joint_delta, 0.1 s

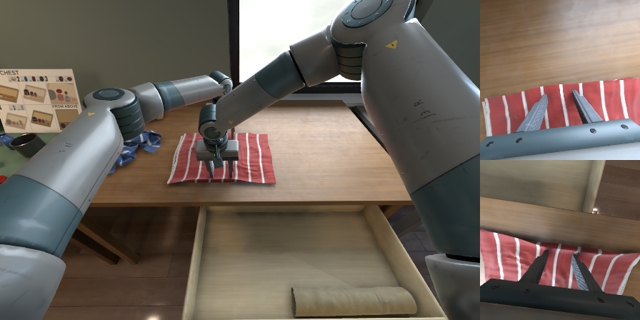R joints 113 -1 -126 99 -81 53 93, 573 70 816, 17 0 -98, -1 100 0, 59. L joints 90 10 -98 55 86 -76 -134, 808 73 816, 18 0 -98, 0 -100 0, 63. Torso joints 603. Base. Head 0 45. Camera 137 1 1330, 70 0 -71, 0 -100 0

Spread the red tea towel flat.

R499500499500499499500494 L498500500498500501499495 B500500500 E500499
